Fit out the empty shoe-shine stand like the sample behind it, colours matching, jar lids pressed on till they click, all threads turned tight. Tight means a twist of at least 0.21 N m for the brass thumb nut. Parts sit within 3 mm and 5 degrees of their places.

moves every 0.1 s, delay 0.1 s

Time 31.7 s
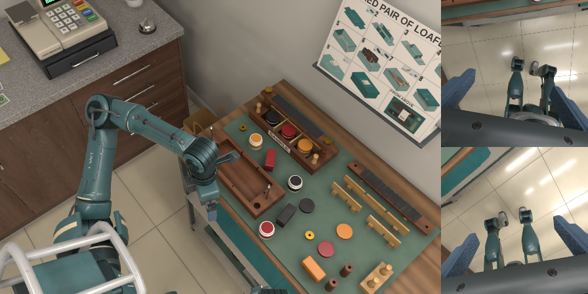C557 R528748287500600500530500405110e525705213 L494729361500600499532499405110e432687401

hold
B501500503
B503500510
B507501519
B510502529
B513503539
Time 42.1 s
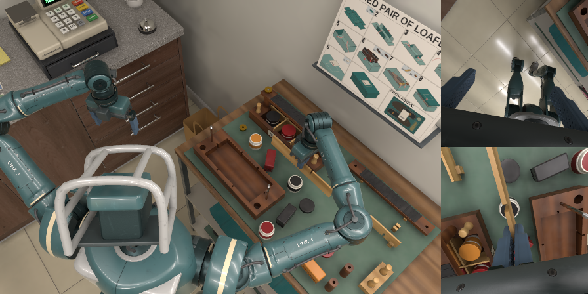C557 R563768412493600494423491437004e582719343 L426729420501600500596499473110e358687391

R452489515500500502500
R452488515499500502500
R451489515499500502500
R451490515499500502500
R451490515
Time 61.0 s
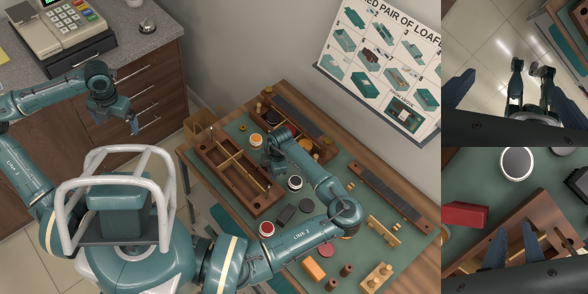C557 R552788410499600501512501401023e584725339 L426729420501600500596499473110e358687391

R549500476499518500500
R548501476500518500500
R548501476500518499500
R548500476499518499500
R548500476499517500500
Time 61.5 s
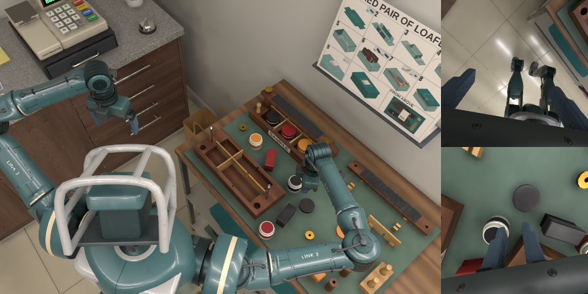C557 R576788398499600501482501402023e588728324 L426729420501600500596499473110e358687391

R548500476500517500500
R548500476500518500500
R548500477500518500500
R548500477500517500500
R548500476500517499500
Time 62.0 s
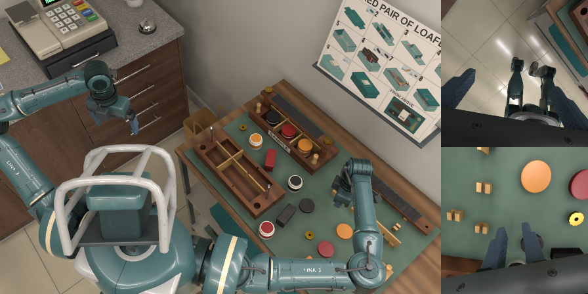C557 R605788384499600501447500415023e589731310 L426729420501600500596499473110e358687391

R548500476500518499500
R546500477499517500500
R539500480499515500500e500496503 Le501500500
R530500486500511499500
R516499493501506499500
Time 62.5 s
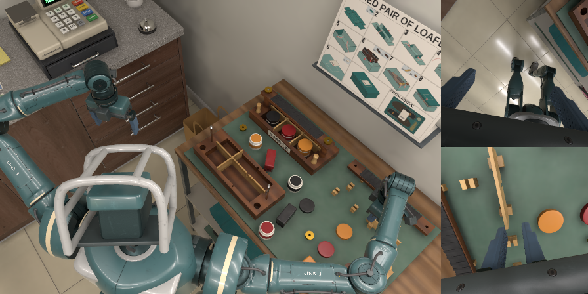C557 R630788372499600500423499436023e589730310 L426729420501600500596499473110e358687391

hold
hold
hold
hold
R506508495499500500500
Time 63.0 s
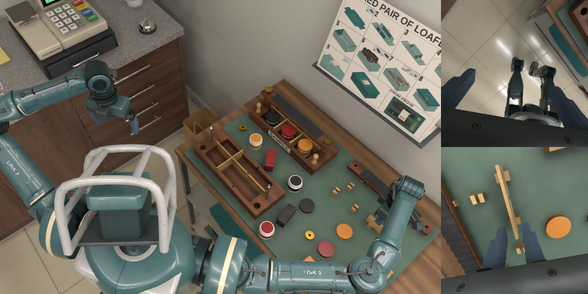C557 R632788371500600501421500438023e589730309 L426729420501600500596499473110e358687391

R511516491
R509520492499499499500
R505521496
R502520498
R501518500
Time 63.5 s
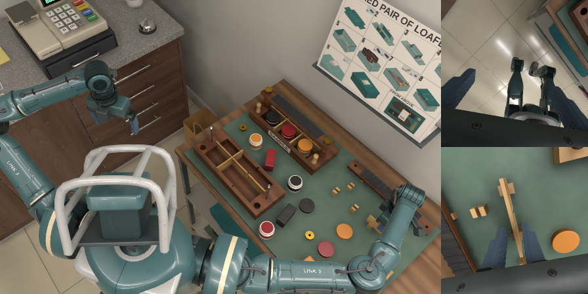C557 R636796368500600499422500437023e589732310 L426729420501600500596499473110e358687391

R500510500
R500503500
hold
R500500500500500500477
hold
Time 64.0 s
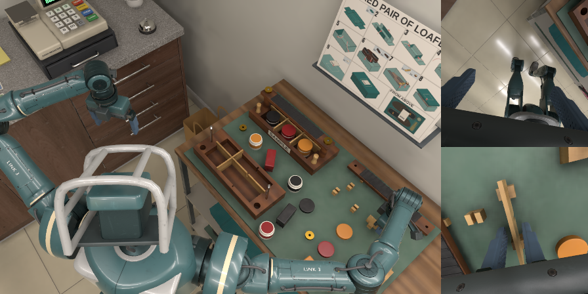C557 R636801368500600499422500438023e589733311 L426729420501600500596499473110e358687391

hold
hold
hold
hold
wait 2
R500485500
